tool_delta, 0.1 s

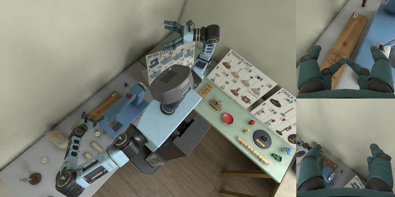R 167 671 626, -95 28 12, 9 -10 99, 112, tips 19 -66 131, 19 66 131, -19 66 131, -19 -66 131. L -243 1189 333, 20 71 67, 96 -1 -28, 112, tips 19 66 131, 19 -66 131, -19 -7 130, -19 7 131. Base. Camera 1290, 11 92 38, 99 -12 0

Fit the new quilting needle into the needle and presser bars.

R500500500500500500500t500500500r500500500 L517493524491503508500t500500500i500500500m500504498r500496498 B500500500
